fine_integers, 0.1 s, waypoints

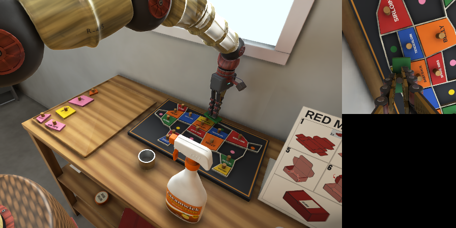R 828 11 949, 0 1 -100, -100 7 0, 10. Base. Camera 216 -310 1450, 57 54 -63, 72 -69 6
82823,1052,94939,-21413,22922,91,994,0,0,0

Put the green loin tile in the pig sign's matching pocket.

84053,-2792,93964,-23336,20962,-35,49,-86,45,-1
